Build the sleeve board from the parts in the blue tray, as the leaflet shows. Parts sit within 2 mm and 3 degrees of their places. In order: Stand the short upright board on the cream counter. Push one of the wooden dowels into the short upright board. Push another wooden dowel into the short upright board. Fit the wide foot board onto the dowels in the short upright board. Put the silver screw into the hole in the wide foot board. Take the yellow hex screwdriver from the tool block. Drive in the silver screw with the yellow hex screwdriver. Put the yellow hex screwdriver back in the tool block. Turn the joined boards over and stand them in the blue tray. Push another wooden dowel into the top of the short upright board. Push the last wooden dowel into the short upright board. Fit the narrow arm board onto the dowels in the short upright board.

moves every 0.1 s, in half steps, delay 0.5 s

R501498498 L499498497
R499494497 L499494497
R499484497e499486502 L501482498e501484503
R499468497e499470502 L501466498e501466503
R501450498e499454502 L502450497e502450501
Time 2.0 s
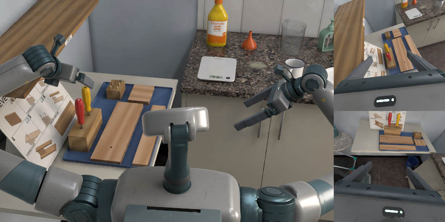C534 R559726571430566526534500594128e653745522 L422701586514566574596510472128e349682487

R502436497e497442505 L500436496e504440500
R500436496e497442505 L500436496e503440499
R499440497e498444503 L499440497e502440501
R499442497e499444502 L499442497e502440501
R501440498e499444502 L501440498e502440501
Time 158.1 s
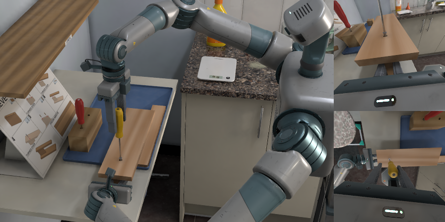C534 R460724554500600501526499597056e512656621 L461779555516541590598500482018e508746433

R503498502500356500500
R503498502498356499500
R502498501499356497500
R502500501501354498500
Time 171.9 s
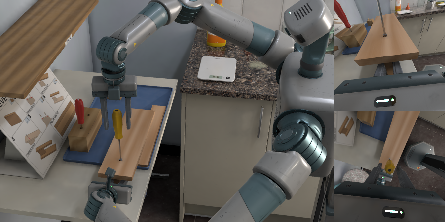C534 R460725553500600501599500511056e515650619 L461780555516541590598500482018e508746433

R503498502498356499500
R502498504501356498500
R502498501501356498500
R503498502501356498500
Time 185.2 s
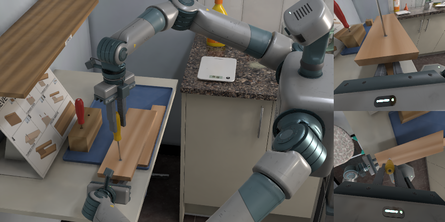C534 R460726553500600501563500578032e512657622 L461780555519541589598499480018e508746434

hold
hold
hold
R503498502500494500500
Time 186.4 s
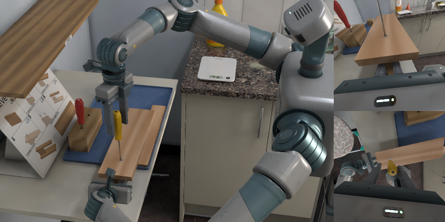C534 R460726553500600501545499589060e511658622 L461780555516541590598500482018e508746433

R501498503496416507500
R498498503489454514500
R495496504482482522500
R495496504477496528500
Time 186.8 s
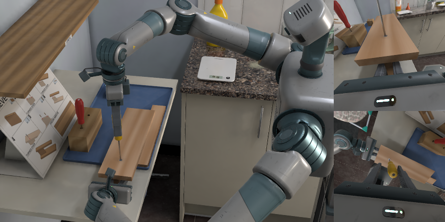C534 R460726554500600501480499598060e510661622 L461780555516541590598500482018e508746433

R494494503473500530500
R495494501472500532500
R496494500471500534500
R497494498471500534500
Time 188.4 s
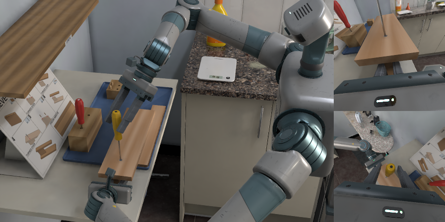C534 R457724553448573457439503579060e520675661 L461780555516541590598500482018e508746433

R503498502500500500490
R502498501500500500490
R502500501500500500490
hold
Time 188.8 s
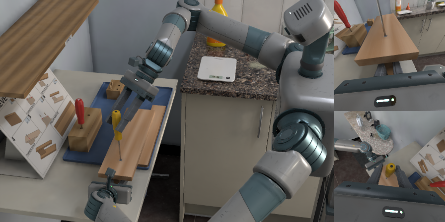C534 R457724553446571455439504579033e521677663 L461780555516541590598500482018e508746433

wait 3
R498486511
R490474524500502500500
R477464554502506501500e521480524
R465464584503510502500e530480536
R454470605502512501500e538490550
R448480620502514501500e540502554
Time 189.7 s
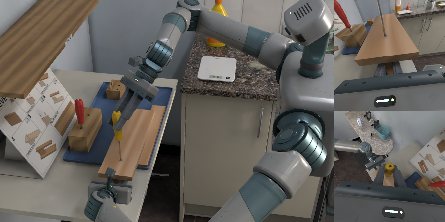C534 R457724553446571455439504579027e521677663 L461780555516541590598500482018e508746433

R442488630502514501500e540510554
R441494632502516501500e538514550
R441496632502516501500e535514544
R441498632503516502500e532516540
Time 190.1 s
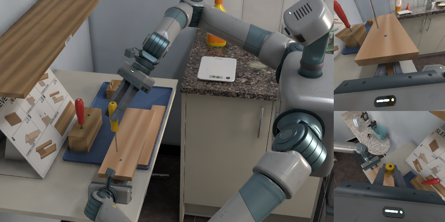C534 R453719561445572458442503581027e523675667 L461780555516541590598500482018e508746433

R441500632503516502500e527514532
R441506632502516501500
R441516632502516501500
R443526629502514501500
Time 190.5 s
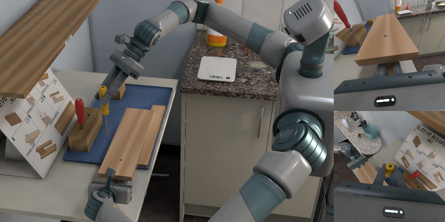C534 R443718582441572463449503586027e530675676 L461779555516541590598500482018e508746433

R446536624503514502500
R452544613503512502500
R461546593502512501500
R471540569
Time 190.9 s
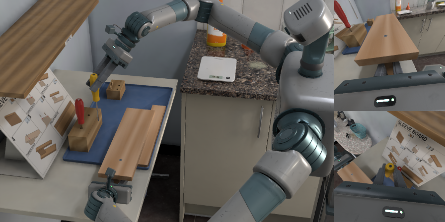C534 R432718603438572469456501590027e535678682 L461779555516541590598500482018e508746433

R484526539502506501500
hold
hold
hold
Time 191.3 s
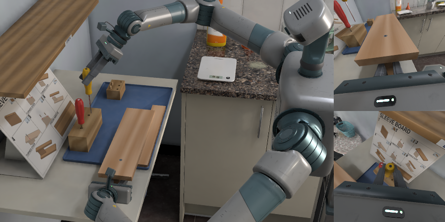C534 R423725623436572474463500593027e538683686 L461779555516541590598500482018e508746433

hold
hold
hold
R501498498
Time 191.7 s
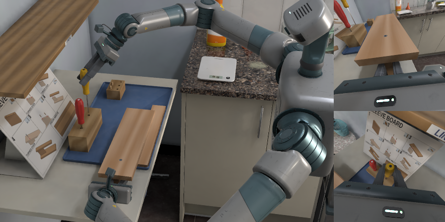C534 R420729630435572477466499594027e539686687 L461779555516541590598500482018e508746433

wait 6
R503504499
R503512499498500499500
R503524499
R502534501e495512497
R500550500
R503562499
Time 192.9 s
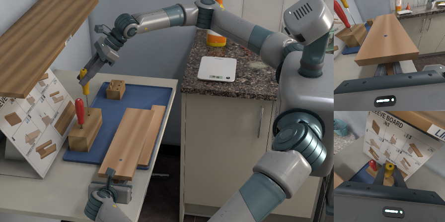C534 R420729630435572477466499594027e538686687 L461779555516541590598500482018e508746433

R503568499
R503564499
R502548501
R502534501500500500528
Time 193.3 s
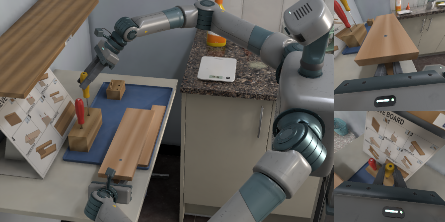C534 R420734630435572476466500594027e538688687 L461779555516541590598500482018e508746433

hold
hold
R503502499
hold
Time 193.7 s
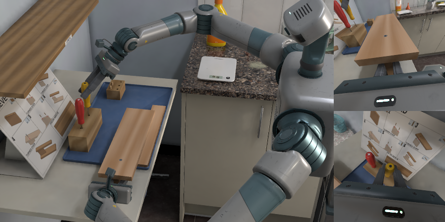C534 R419745629435572476466500594027e538692687 L461779555516541590598500482018e508746433

hold
hold
hold
R518480506 L502486501
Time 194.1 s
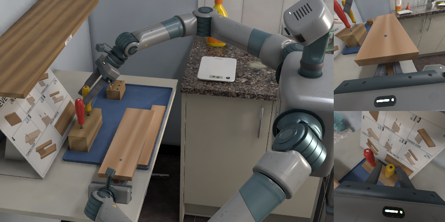C534 R419748630435572476466500594055e538695687 L461779555516541590598500482018e508746433

R536462510 L502472501
R561438515500496500500 L505454503499500495500
R581426516500490500497 L509436508504500489500
R602420509499482502500e571464549 L512430514504498477500
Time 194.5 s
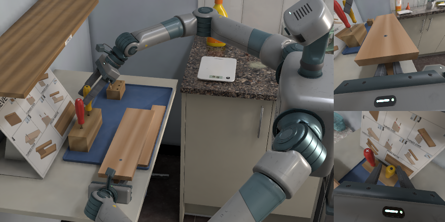C534 R420748630435572476466500594055e538695687 L461779555516541590598500482018e508746433

R615422503500474500500e579470551 L514430520502496469500e479480516
R625424497498468499500e583476552 L516434524500496461500e473474521
R630424493498466499497e585484548 L516436528502496457500e475478527
R633428491497464501500e587488545 L518440529501496454500e475484527
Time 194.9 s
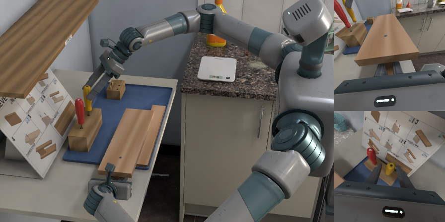C534 R425742631435572476465500594054e542693690 L461776556516544588599498483018e507743432

R634426489499462502500 L518440529501494454500e475484527
R636426490499460502500 L516436528501494454500e477488528
R634426489499460502496 L519438527500496456500e478490529
R623434489501462503500 L517442526500496456500e478490529
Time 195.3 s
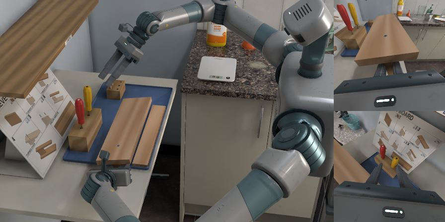C534 R443729632439572467453500588049e555687699 L463766559522542588597480486018e504738433

R605448488502462508500 L517444526500496456500e481494528
R573470483505464515500 L515452525501496454500e484500528
R545490478509466524500 L515460523501496454500e486504527
R521506475510468529500 L513468522501496454500e488510528
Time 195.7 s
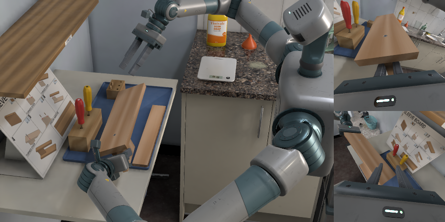C534 R465718631446571455436499577045e570685706 L465757564529537588589455490018e500734437

R508514475512468535500 L512474519501496454500e492514525
R504518474513468538500 L512476519503496455500e495518525
R502520473513468538500 L512476519503498455500e495518525
R502522473513470538500 L512476519503498455500e496520526
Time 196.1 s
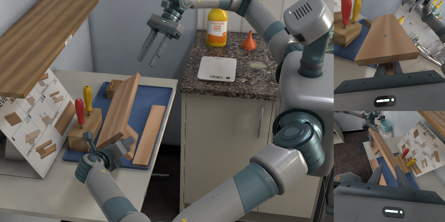C534 R480710629452569446422494562045e581685710 L468749568535531588574433494018e496732441

R502522473513470538500 L512476519503498455500e497520524
R502520473513470538500 L510476518503496455500e499522521
R503520472513468538500 L510476518503496455500e500522519
R502520473513468538500 L510476518503496455500e500522519
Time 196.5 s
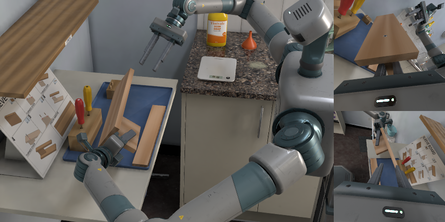C534 R482712626449563441415474546045e585688712 L469746572540522589554416497018e494732444

R502520473514470539500 L509474519503498455500e502526520
R502522473513470538500 L509476519503498455500e503524518
R504520474513470538500 L509476519506498455500e504526516
R504518474511474532500 L508474518506496455500e505526515
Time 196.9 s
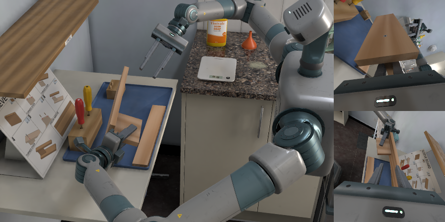C534 R482716621447556437416453528045e586693712 L470743575543512589530404499018e494734447

R503514479510478527500 L508476518506496455500e506528513
R502508485508486518500 L508476518503498455500e506526513
L506476517505498456500e508528514
R503500495 L506474517506498455500e508528514
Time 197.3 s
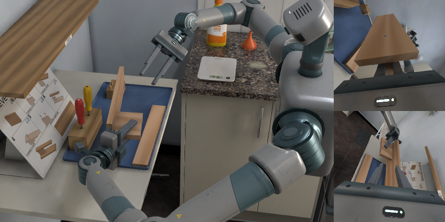C534 R481720617447550431425434510045e586697712 L472740579543502590503400500018e494736449

R503500495 L505476519506498455500e512530512
R496506486 L506476517506498455500e510528511
R488510477 L504476516507498457500e512530512
R482516468 L503478515506498462500e511528509
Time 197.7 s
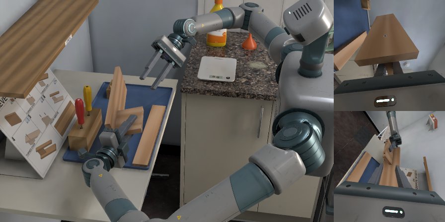C534 R481723615449546427435424498045e586701712 L472737582540490591476403500018e494739450

R480516467 L502482513507498469500e511526509
R486512476 L505486508507500481500e508518507
R495504485 Le505514508
R501500494500500500500 L504492500505500499500e503510506
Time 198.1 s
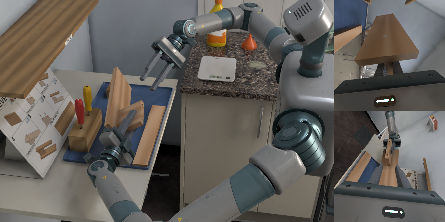C534 R481723614449545427436423498045e585701712 L473734585534480592451413499018e496742451

Le504510505
Le504510505
Le503510506
Le503512506
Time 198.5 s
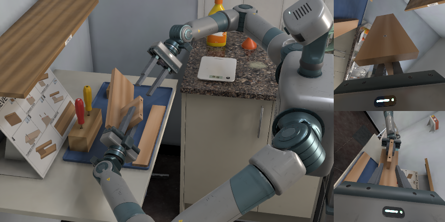C534 R478726609449546427436423497045e580702711 L472732587528474592436423498018e497745452

R502498497 Le503512506
L503492495e504510505
Le504510505
Le504510505
Le503510506
Le503510506
Le503510506
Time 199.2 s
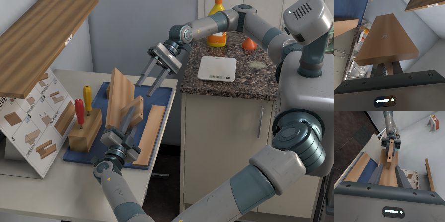C534 R478726609449546427436424498045e579702710 L473732588528474592436424498018e497745452

Le503510506
Le503510506
Le503510506
Le503510506
Le503510506
Le503510506
Le503510506
Le503510506
Le503510506
Le503510506
Le503510506
Le503510506
Le503510506
R501500494 Le503510506
R496506484 Le503510506
R487514471 Le503510506
R476522458500502500500 Le503510506
R468528448 Le503510506
R465532442 Le503510506
R463532441 Le503510506
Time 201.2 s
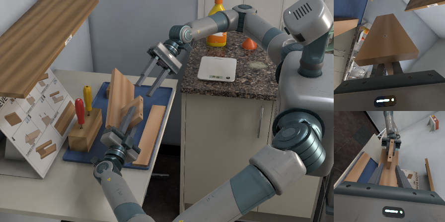C534 R478726609449546427436424498045e579702710 L473732587528474592436423498018e497745451

R466528447 Le503510506
R473524456 Le503510506
R484514472 Le503510506
R493506484 Le503510506
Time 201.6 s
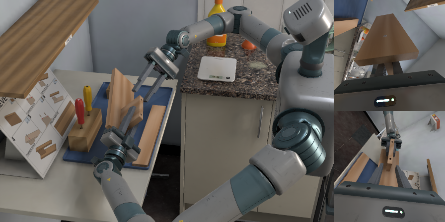C534 R474730603448546427435424498045e573703708 L473732587528474592436423498018e497745451

Le503510506
R502498497500500500460 Le503510506
R504498498500500500460 Le503510506
R504498498500500500476 Le503510506
